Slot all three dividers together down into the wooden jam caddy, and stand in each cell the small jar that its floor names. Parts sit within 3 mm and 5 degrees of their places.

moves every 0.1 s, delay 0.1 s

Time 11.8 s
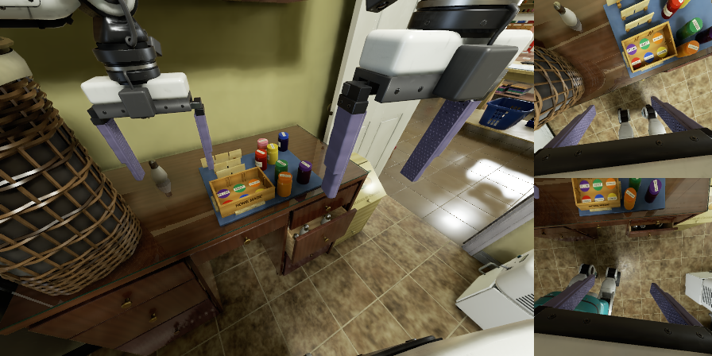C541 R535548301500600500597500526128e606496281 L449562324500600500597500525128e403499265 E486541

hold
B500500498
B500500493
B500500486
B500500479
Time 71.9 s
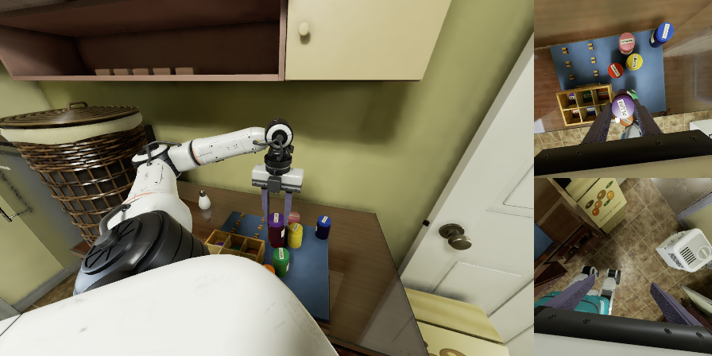C529 R573552205500600500543500410128e567500132 L495597357500600500596500473048e426550347 E565529

L449501513e462514471
L448503513e462503468
L448504514e462494465
L449505514e467486465
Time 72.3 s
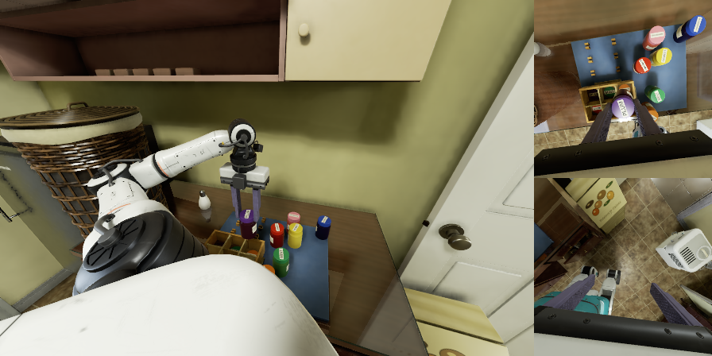C529 R573552205500600500543500410128e567500132 L475599362500600500596500473048e409554333 E565529

L450508514e469480464
L453513513e475482466
L458517512
L472519508
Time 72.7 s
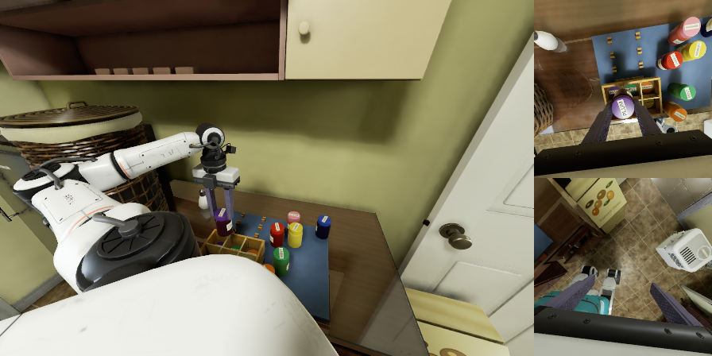C529 R573552205500600500543500410128e567500132 L455604368500600500596500473048e399547319 E565529

L486518503
L496509501
L500502500
hold
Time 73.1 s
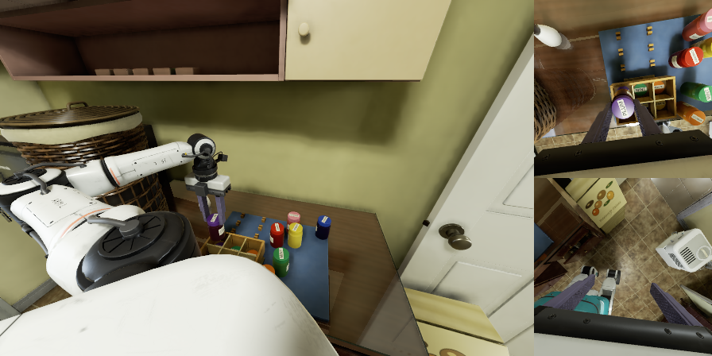C529 R573552205500600500543500410128e567500132 L451609369500600500596500473048e397547316 E565529

hold
L501505500
L501513500
L500520500e499505498
L500524500e500505500
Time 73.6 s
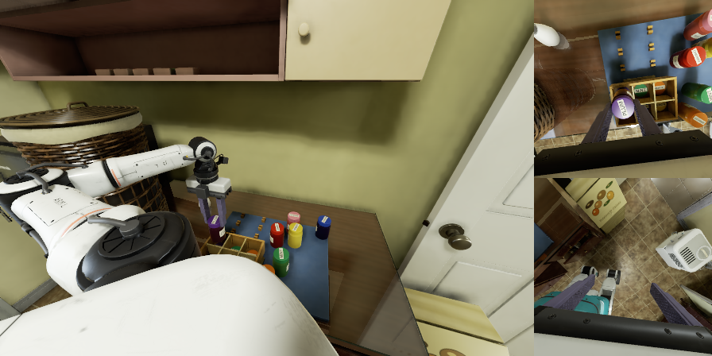C529 R573552205500600500543500410128e567500132 L451614369500600500596500473048e397548316 E565529

L500522500e500503500
L500517499e500503500
L500510500
L500508500500500500519
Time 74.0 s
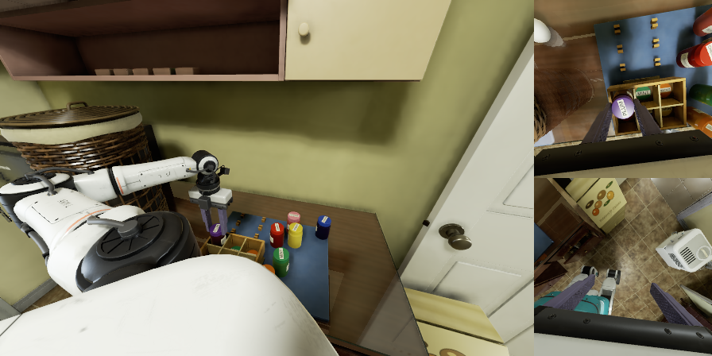C529 R573552205500600500543500410128e567500132 L451623369500600500596500473048e398550317 E565529

L500504500
hold
hold
L500500500
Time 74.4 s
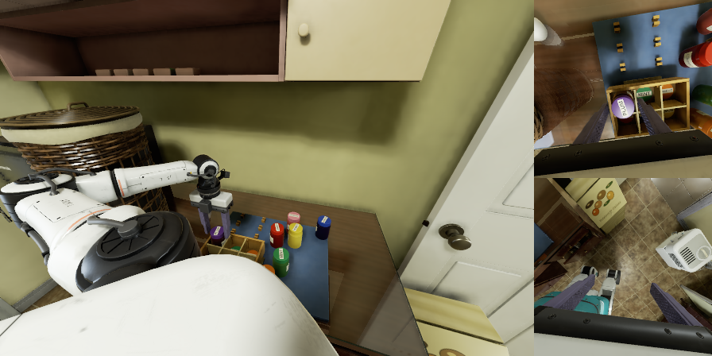C529 R573552205500600500543500410128e567500132 L451625369500600500596500473067e398549317 E565529

hold
hold
L500490500
L502480500
L511477501500502500500
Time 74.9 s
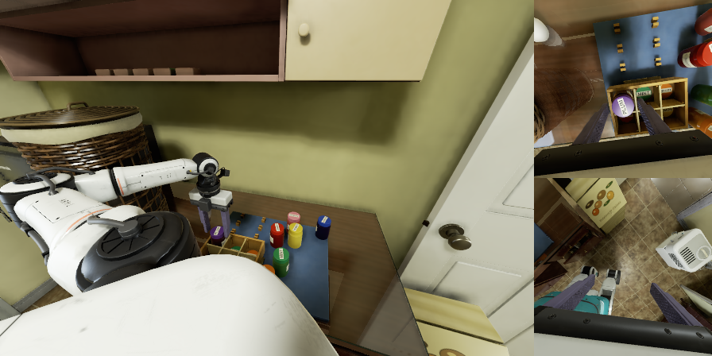C529 R573552205500600500543500410128e567500132 L452619369500600500596500473067e398549317 E565529

L522480502500505500500e509501516
L536488505500509500500e516501527
L546496506500512500500e523499535
L551500506500513500500e529498538
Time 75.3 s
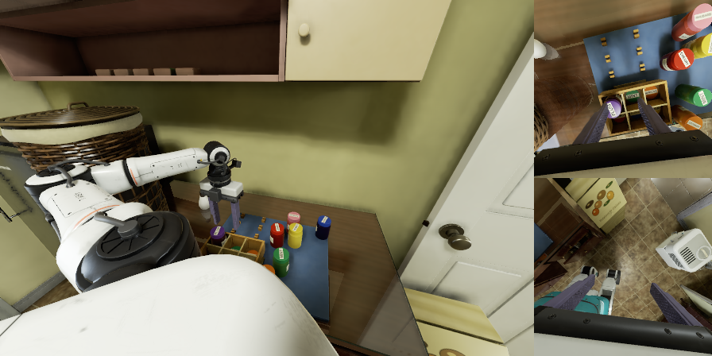C529 R573552205500600500543500410128e567500132 L469614371500600500591501459067e404548328 E565529

L552500506500513500500e532497537
L553500507500513500500e536496536
L552501507500513500500e538497533
L551502506500512499500
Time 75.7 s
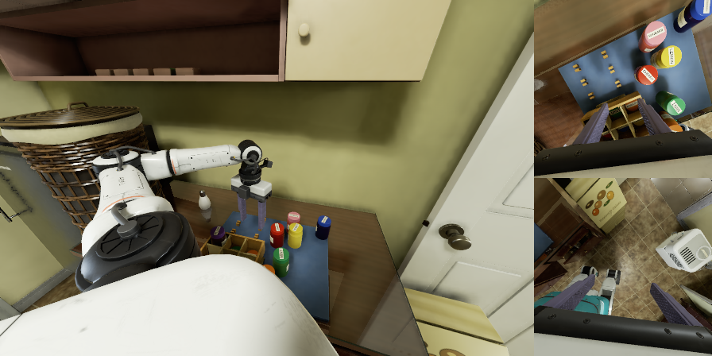C529 R573552205500600500543500410128e567500132 L489615374499600500583501444067e420547344 E565529

L548503505500512499500
L537503504500509499500
L524504503500506500500
L511503502
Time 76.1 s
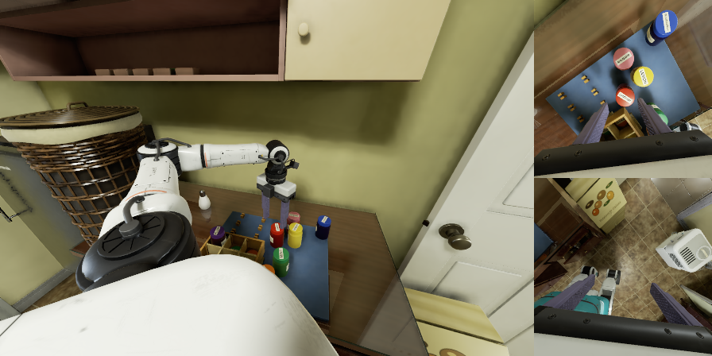C529 R573552205500600500543500410128e567500132 L505616376499600500574500433067e434545352 E565529

L503501501501501499500
L500500500
hold
L500501500
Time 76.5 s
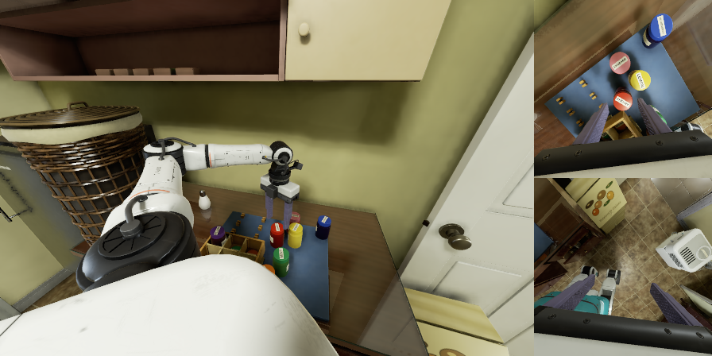C529 R573552205500600500543500410128e567500132 L506617376500600501574500432067e434545352 E565529

L500506500
L499511500
L499515500
L500517501
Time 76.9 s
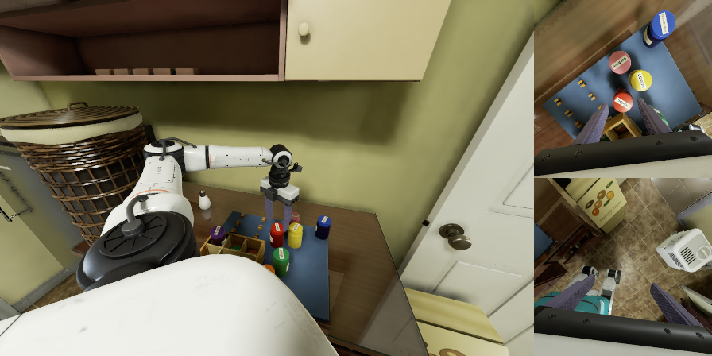C529 R573552205500600500543500410128e567500132 L506621376500600501574500432067e434545352 E565529

L500516500
L500512500500500500473
L501507500
L500503500
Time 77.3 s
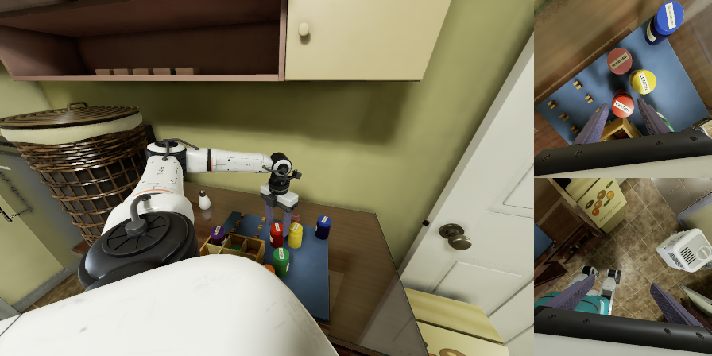C529 R573552205500600500543500410128e567500132 L506626376500600500574500433067e435546353 E565529

L500501500
hold
hold
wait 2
L500490500
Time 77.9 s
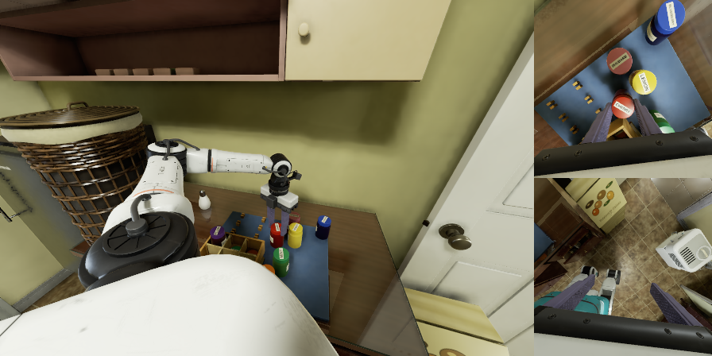C529 R573552205500600500543500410128e567500132 L506627376500600501574500432049e435546353 E565529

L500479500
L500463500
L497452498
L489449495
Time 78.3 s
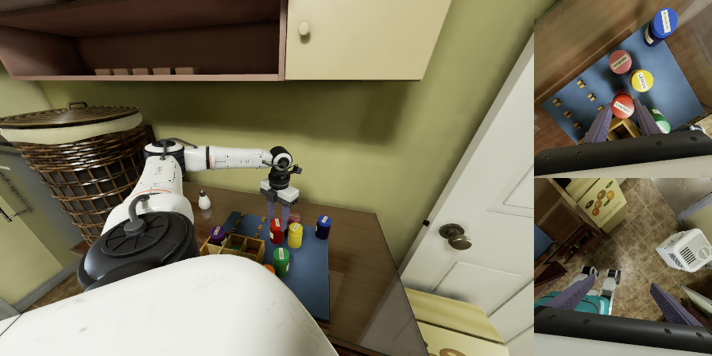C529 R573552205500600500543500410128e567500132 L505616376500600500574500433049e434545352 E565529

L479454492
Re500500499 L468466488e475506486
L459477484
L454488482
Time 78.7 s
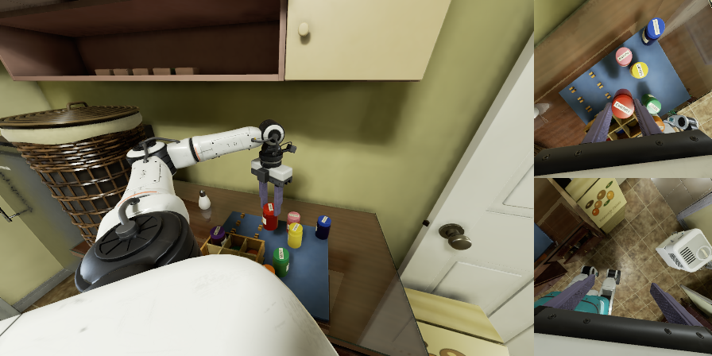C529 R573552205500600500543500410128e567500132 L495599372500600501574500432049e423547346 E565529

L451496481
L451499481e460497463
L451499481e461485458
L451498481e464486454
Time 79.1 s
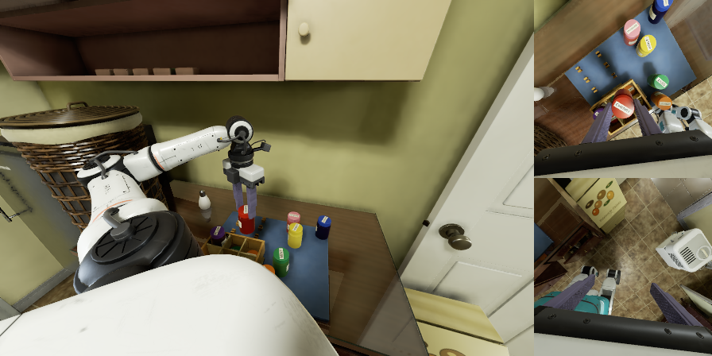C529 R573552205500600500543500410128e567500132 L474597363500600501574500432049e405546329 E565529

L451498482e469494452
L454501483e475500452
L459505484e481504456
L472515489e488507468
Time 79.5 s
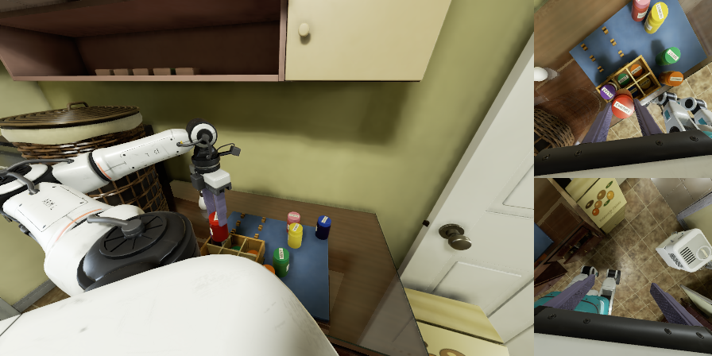C529 R573552205500600500543500410128e567500132 L453598356501600501574500432049e394546308 E565529

L484524494e494506480
L493525498e498506491
L498520499e500505497
L500511499
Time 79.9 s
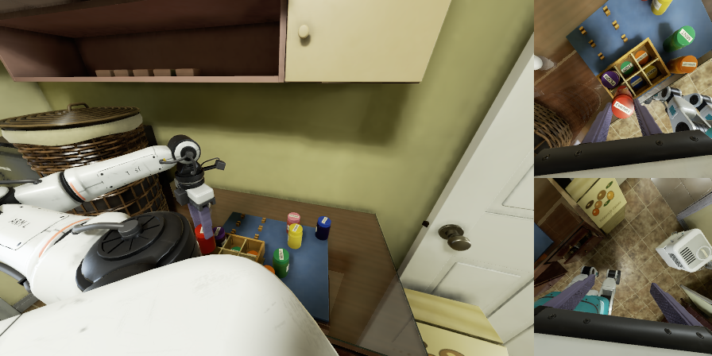C529 R573552205500600500543500410128e567500132 L447609353500600500574500432049e392549302 E565529

hold
hold
hold
L500505500
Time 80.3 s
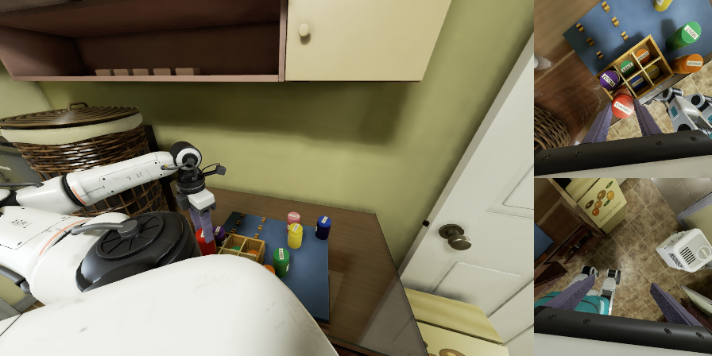C529 R573552205500600500543500410128e567500132 L447610353500600501574500432049e392549302 E565529

L500513501
L500520501
L500523500
L500521499
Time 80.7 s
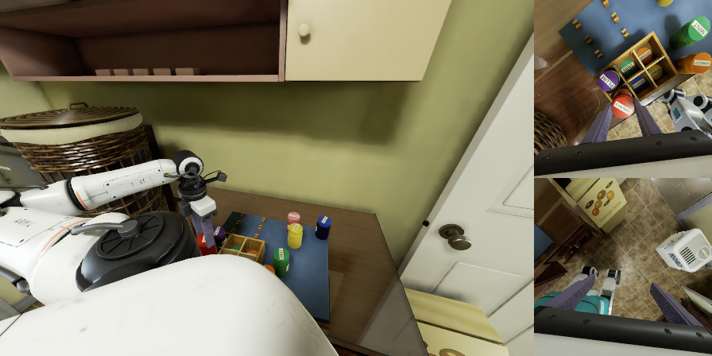C529 R573552205500600500543500410128e567500132 L447618353500600501574500432049e392550302 E565529

L500516499
L500511500e500493502
L501508500500500500519e500490503
L500504500e501493503
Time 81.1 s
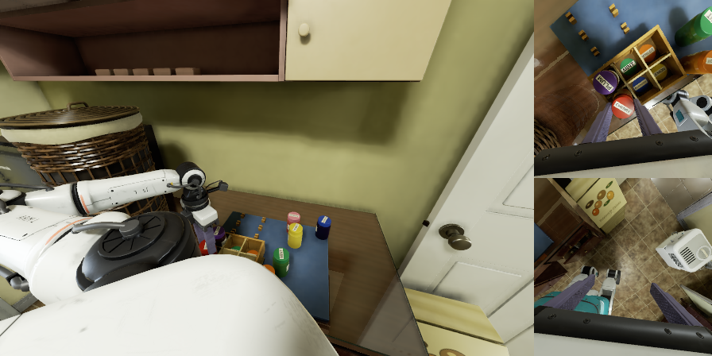C529 R573552205500600500543500410128e567500132 L447624353500600501574500432049e392548302 E565529

hold
hold
hold
hold
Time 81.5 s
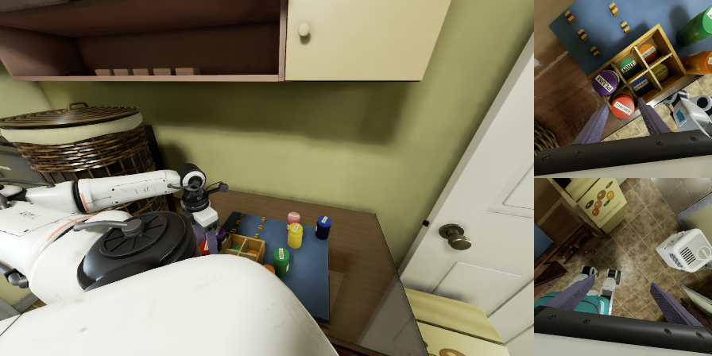C529 R573552205500600500543500410128e567500132 L447625353500600501574500432068e392547303 E565529

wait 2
L500491500
L502482499500499500500
L509478498500497500500
L518479498500495500500e504500513
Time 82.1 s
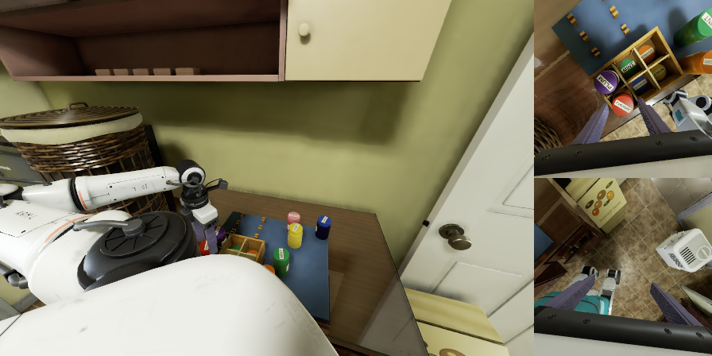C529 R573552205500600500543500410128e567500132 L448620353500600501575500434068e392545303 E565529

L531487497500492500500e509501526
L542495496499489500500e514500537
L548499495499487500500e520501544
L549500495500487500500e526502546
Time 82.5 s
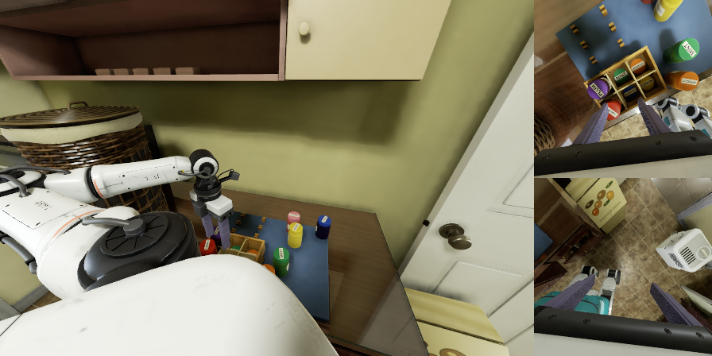C529 R573552205500600500543500410128e567500132 L462614352500600500583500444068e398546318 E565529

L549501494500487500500e529501545
L550501494500486499500e532499543
L550501495500486499500e537500541
L549501495500486499500
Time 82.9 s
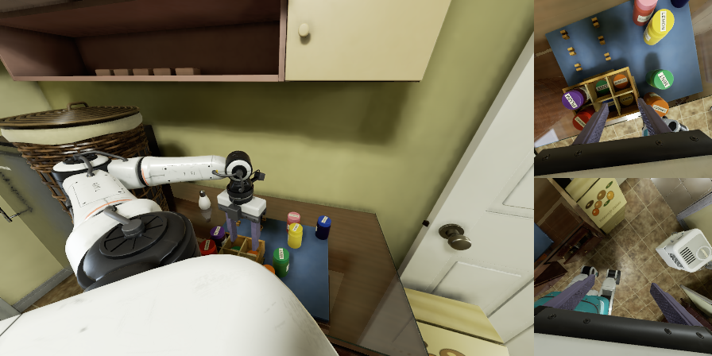C529 R573552205500600500543500410128e567500132 L484615349499600500592501462068e413546338 E565529

L547502495500487499500
L544503495500488499500
L534503496500491499500
L522503497500494499500
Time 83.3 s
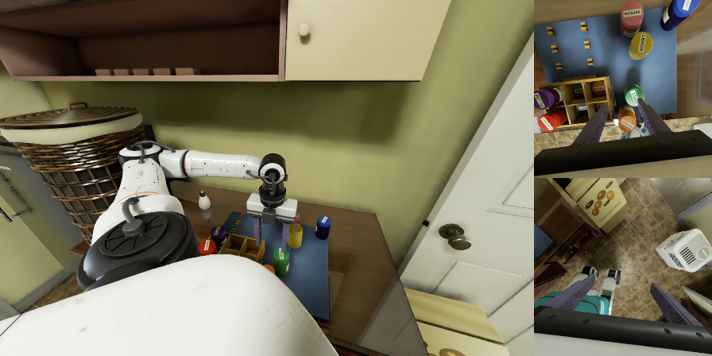C529 R573552205500600500543500410128e567500132 L504616347500600500598500480068e430545350 E565529

L510502499
L503501500500499500500
hold
hold
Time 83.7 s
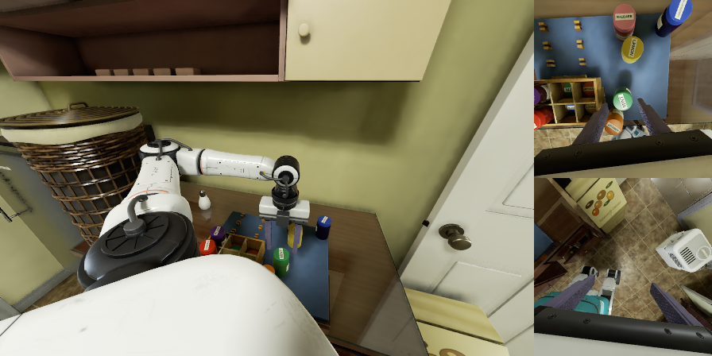C529 R573552205500600500543500410128e567500132 L508617347500600500599500484068e433545352 E565529

L499506500
L499512500
L500515500
L501516500
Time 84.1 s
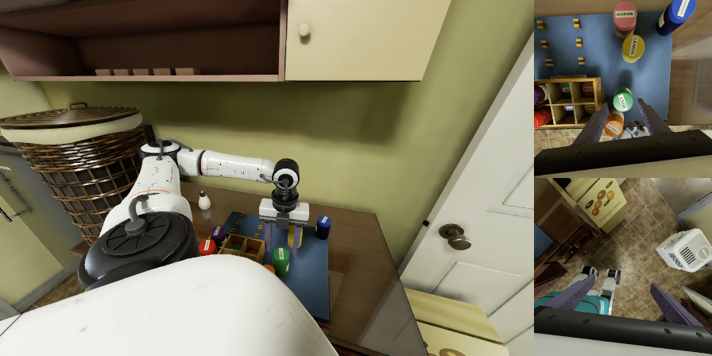C529 R573552205500600500543500410128e567500132 L508620347500600500599500484068e433545352 E565529

L500516500
L500513500500500500473
L500507500
L500503500
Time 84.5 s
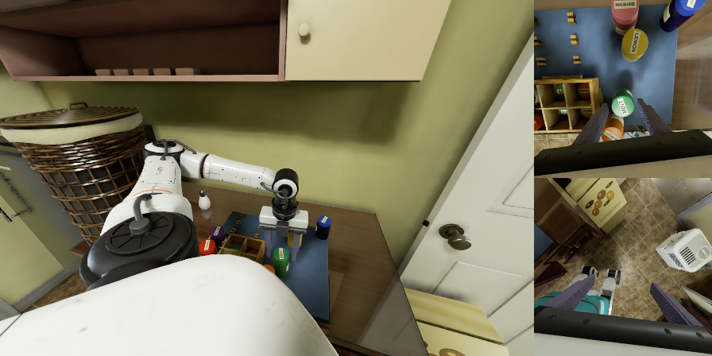C529 R573552205500600500543500410128e567500132 L508626347499600500599501484068e434545352 E565529

hold
hold
hold
hold
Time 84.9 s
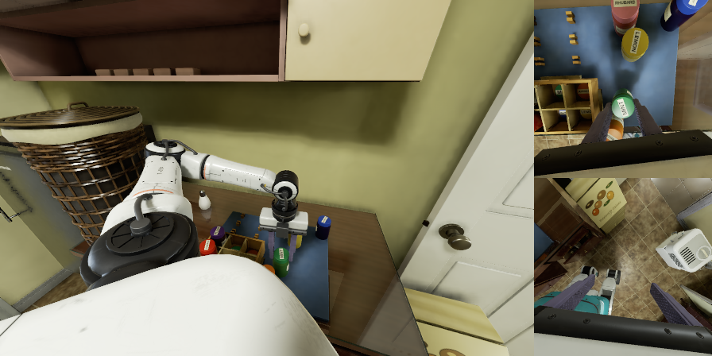C529 R573552205500600500543500410128e567500132 L508627347500600500599500484049e434545352 E565529

hold
L499489500500500500490
L498477501500499500500
L493463503500497499500
L486454506500493499500
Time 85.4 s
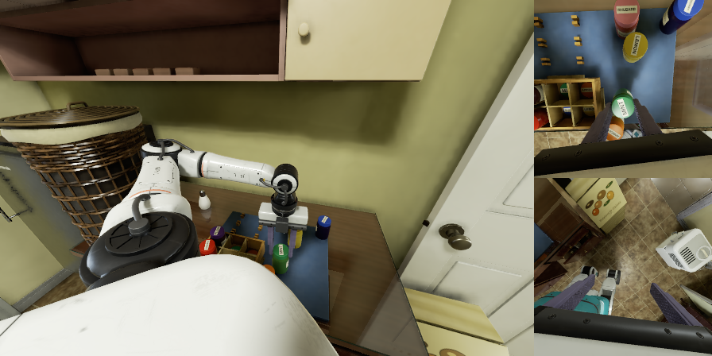C529 R573552205500600500543500410128e567500132 L506618348500600500599500486048e431545351 E565529

L476460511500488500500e475502486
L467473515500484501500e471505481
L462486517500482500500e468506477
L461494517501481500500e469506475
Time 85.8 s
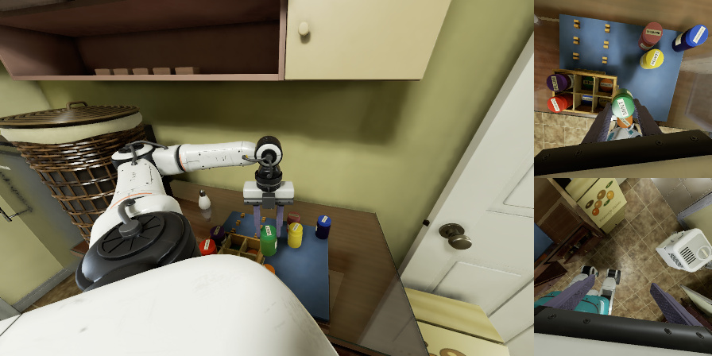C529 R573552205500600500543500410128e567500132 L493605353501600500600500508048e419546343 E565529

L460499517501481501500
L460500517500481501500
L461502517500481500500
L463504516500482500500
